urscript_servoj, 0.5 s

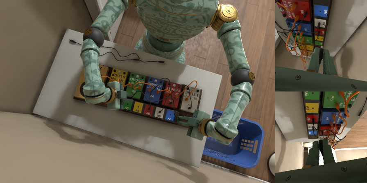R joints 111 15 -62 50 156 -130 -19, 617 -63 1062, -19 54 -82, -94 -35 -1, 10. L joints 109 31 -63 55 154 -126 -15, 639 184 1058, -4 -58 -81, 100 -5 -1, 10. Torso joints 197. Base. Camera 724 9 1944, -17 -5 -98, -31 95 0
servoj([1.9320, 0.2545, -1.0893, 0.8652, 2.7261, -2.2624, -0.3311]) # right
rq_move(231) # right
servoj([1.9107, 0.5344, -1.0949, 0.9681, 2.6897, -2.2016, -0.2575]) # left
rq_move(231) # left
set_torso([0.197])
set_base([0.000, 0.000, 0.0000])

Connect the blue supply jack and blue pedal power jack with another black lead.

servoj([1.8529, 0.2274, -1.0709, 1.1315, 2.5970, -2.0398, -0.2245]) # right
rq_move(254) # right
servoj([1.8589, 0.5961, -1.0820, 1.1626, 2.6508, -2.1102, -0.2044]) # left
rq_move(255) # left
set_base([0.000, 0.000, 0.0001])
